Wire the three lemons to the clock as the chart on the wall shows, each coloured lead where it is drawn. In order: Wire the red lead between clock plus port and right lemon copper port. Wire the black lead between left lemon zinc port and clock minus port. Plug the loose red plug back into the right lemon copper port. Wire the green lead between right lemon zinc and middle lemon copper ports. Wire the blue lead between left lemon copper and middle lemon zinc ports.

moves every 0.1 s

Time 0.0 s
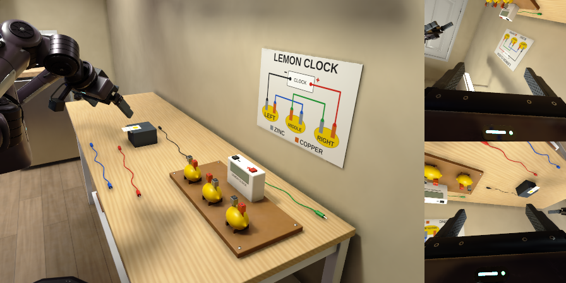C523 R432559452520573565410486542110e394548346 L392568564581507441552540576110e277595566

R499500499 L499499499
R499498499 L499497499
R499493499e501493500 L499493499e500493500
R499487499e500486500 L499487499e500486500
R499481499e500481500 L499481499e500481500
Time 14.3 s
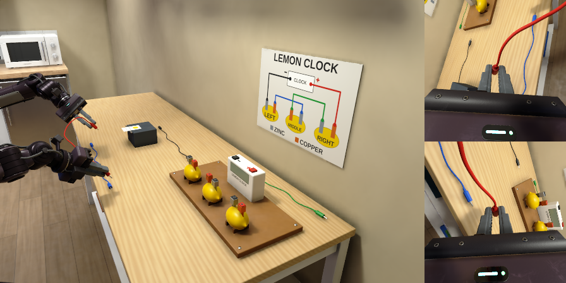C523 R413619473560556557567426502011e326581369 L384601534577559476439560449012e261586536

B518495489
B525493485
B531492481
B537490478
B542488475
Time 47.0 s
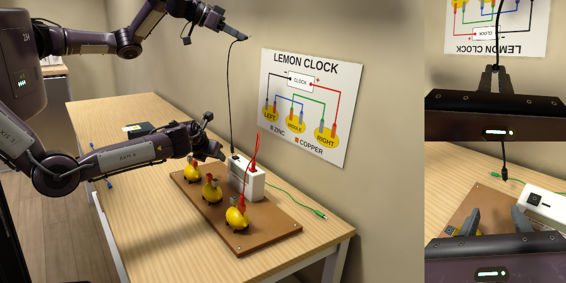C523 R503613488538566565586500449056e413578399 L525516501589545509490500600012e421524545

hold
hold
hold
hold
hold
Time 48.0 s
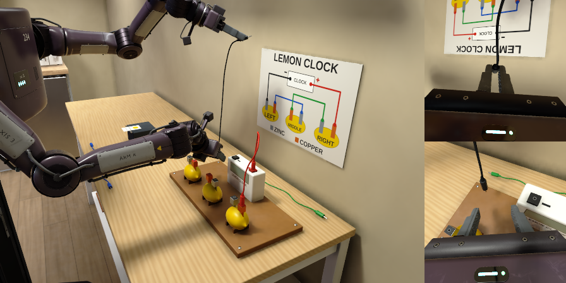C523 R503613488538566565586500449056e413578399 L525516501589545509490500600012e421524545

hold
hold
hold
hold
hold
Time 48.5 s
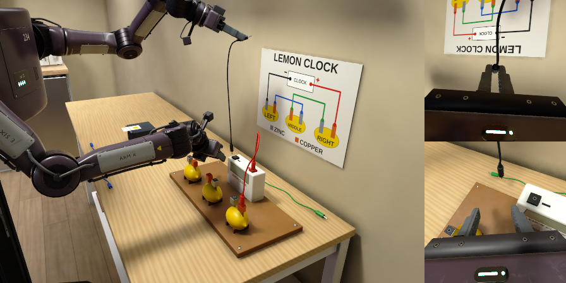C523 R503613488538566565586500449056e413578399 L525516501589545509490500600012e421524545

hold
hold
hold
hold
hold
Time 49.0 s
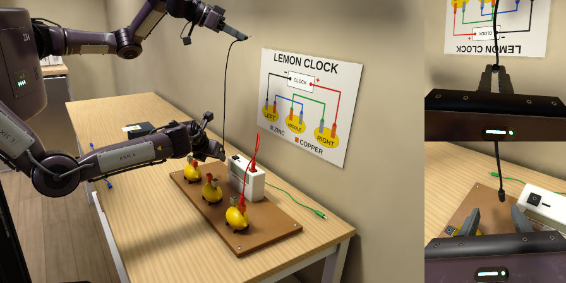C523 R503613488538566565586500449056e413578399 L525516501589545509490500600012e421524545

hold
hold
hold
hold
hold
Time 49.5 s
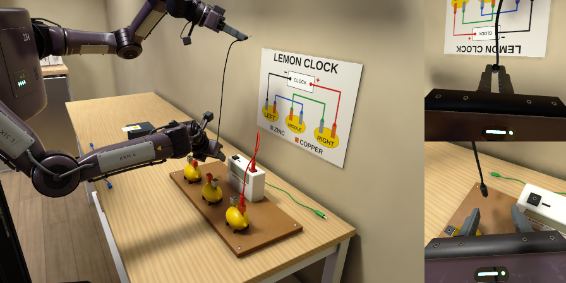C523 R503613488538566565586500449056e413578399 L525516501589545509490500600012e421524545

hold
hold
hold
hold
hold
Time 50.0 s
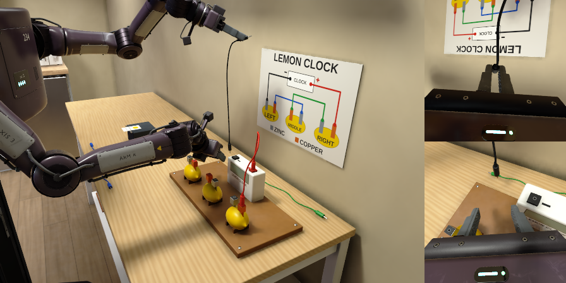C523 R503613488538566565586500449056e413578399 L525516501589545509490500600012e421524545

hold
hold
hold
hold
hold
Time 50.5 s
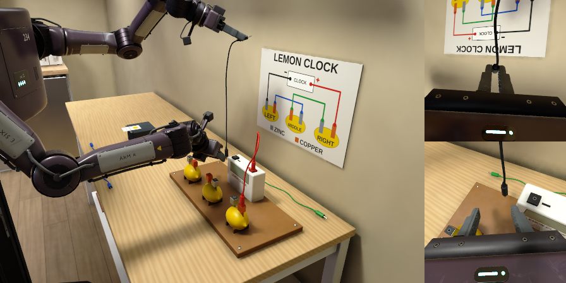C523 R503613488538566565586500449056e413578399 L525516501589545509490500600012e421524545

hold
hold
hold
hold
hold
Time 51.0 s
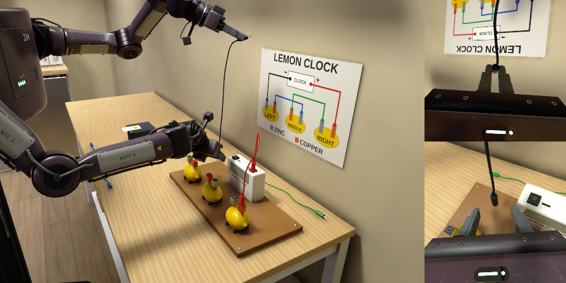C523 R503613488538566565586500449056e413578399 L525516501589545509490500600012e421524545

hold
hold
hold
hold
hold
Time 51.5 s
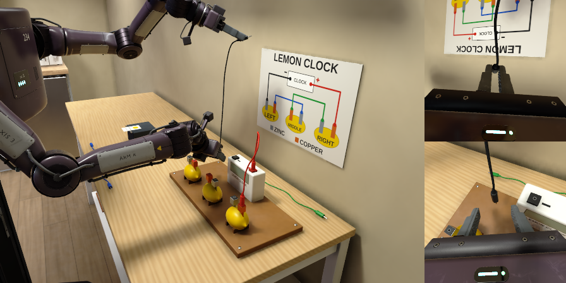C523 R503613488538566565586500449056e413578399 L525516501589545509490500600012e421524545

hold
hold
hold
hold
hold
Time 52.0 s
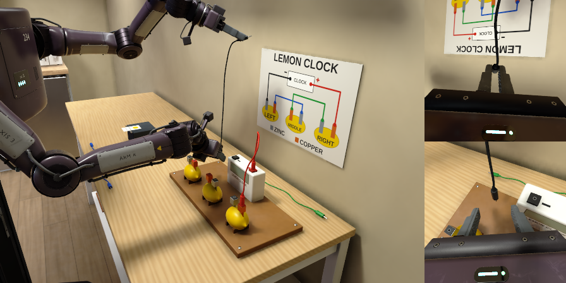C523 R503613488538566565586500449056e413578399 L525516501589545509490500600012e421524545

hold
hold
hold
hold
hold
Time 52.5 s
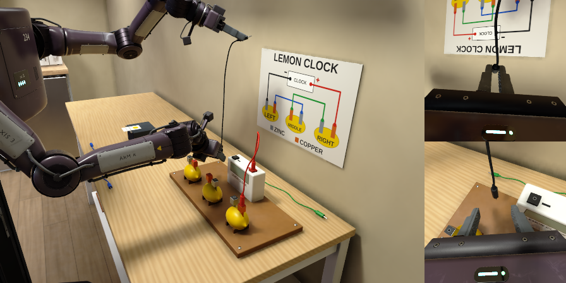C523 R503613488538566565586500449056e413578399 L525516501589545509490500600012e421524545

hold
hold
hold
hold
hold
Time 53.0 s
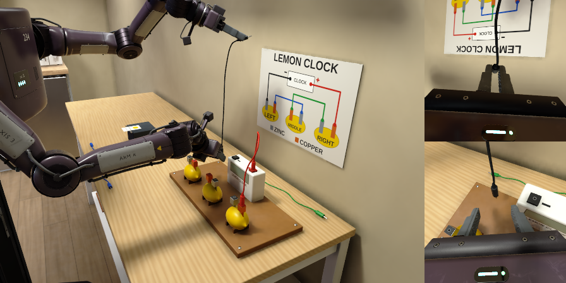C523 R503613488538566565586500449056e413578399 L525516501589545509490500600012e421524545

hold
hold
hold
hold
hold
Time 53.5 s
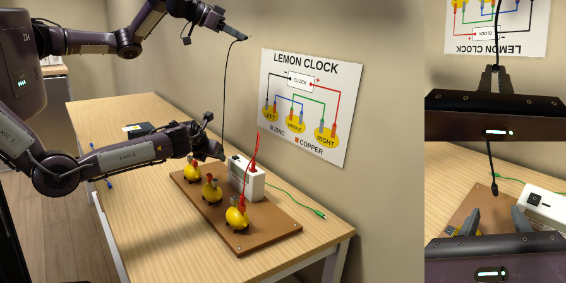C523 R503613488538566565586500449056e413578399 L525516501589545509490500600012e421524545

hold
hold
hold
hold
hold
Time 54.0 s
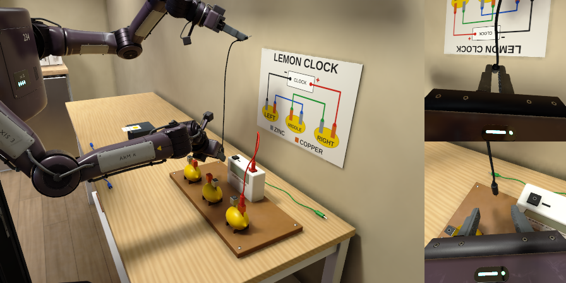C523 R503613488538566565586500449056e413578399 L525516501589545509490500600012e421524545

hold
hold
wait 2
R504498507500500499494
R509498516500500498500
R511498519500500498500
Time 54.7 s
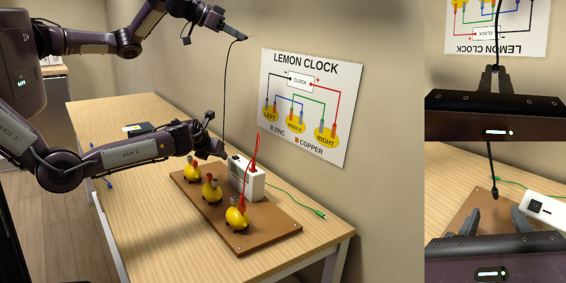C523 R505612492539565565586499449056e415576402 L524516501589545509490500600012e421524545

R510498518500500498500
R509497514500500498500
R506497510500500498500
R502498504
L498499498
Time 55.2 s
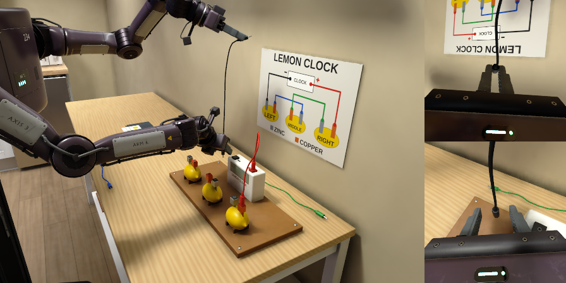C523 R510612499541564565586496449050e419571407 L525516501589545509490500600012e421524545

R499499499
R499499499500500500460
R499498499500500500460
R499499498500500500460
hold
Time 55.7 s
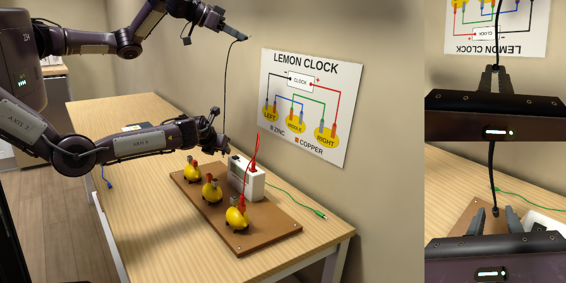C523 R510612499541565565586496449036e419571408 L525516501589545509490500600012e421525545

R498499498500500500464
hold
hold
R499499499
hold
hold
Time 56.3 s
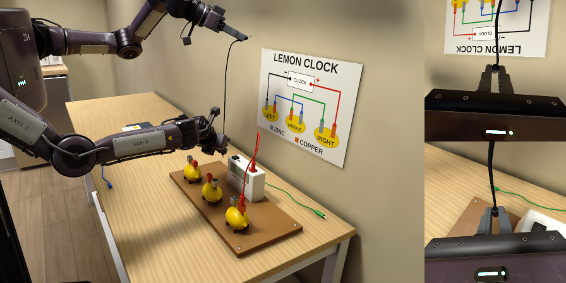C523 R510612499541565564586496449011e419571408 L525516501589545509490500600012e421525545

hold
hold
R499495497500500499500 L496511498496498500500
R500491494501499498500 L494525497491495500500
R501486488502498497500 L490536496483490499500
R503481484502497496500 L485543495475486499500
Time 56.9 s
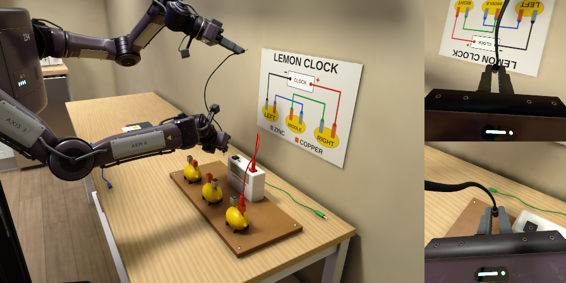C523 R511608496542562566587494451011e419572405 L522529500588546509479520596012e419532546

R503480481502497495500 L481548496470483499500
R503481480503497495500 L478548497467482498500
R502485482503497496500 L477547498465481498500
R502487485502497497500 L477547500465481498500
R502490487501498498500 L477546501465481498500
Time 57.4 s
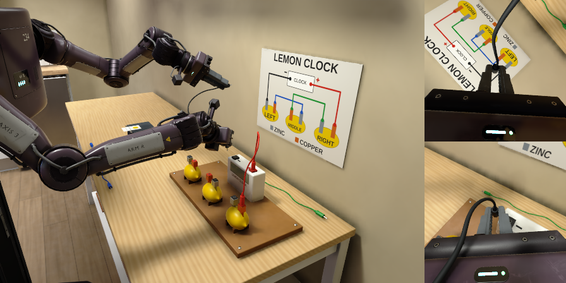C523 R513599487543556571589489455011e419573398 L510556500586550509453572552012e407553550

R502493489501499499500 L478545502465480498500
R502494492 L478543501466480499500
R501496493 L478542500466480500500
R501497494500501501500 L478539500466479500500
R502498495499501502500 L479537499467479500500
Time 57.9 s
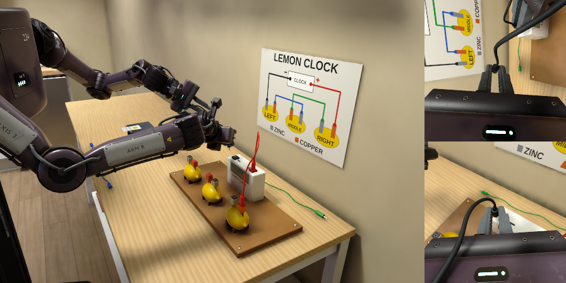C523 R514598483542556571589490455011e419573395 L498580501583556507447582476012e388566554

R502498497499501502500 L480533499468478500500
R502498498499502503500 L480530498468477501500
R503497499499502504500 L480526495468476502500
R504496499498503504500 L481523493469475503500
R504496499498503504500 L481519491471474504500
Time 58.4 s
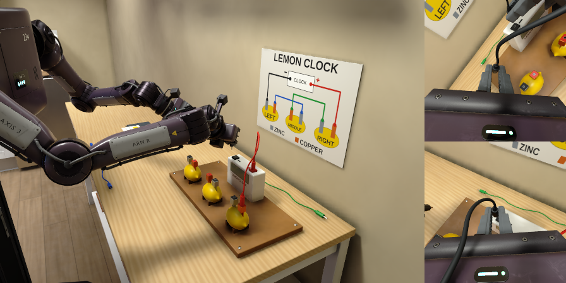C523 R516597483541561568587494452011e422570397 L488595500576564508471545415012e374577548

R504496499498503505500 L482515490472474504500
R505496499499503504500 L484511489476475504500
R505498499499503503500 L486509488480477504500
R504502499499503503500 L489508489484481503500
R503505498499502502500 L492509492488486502500
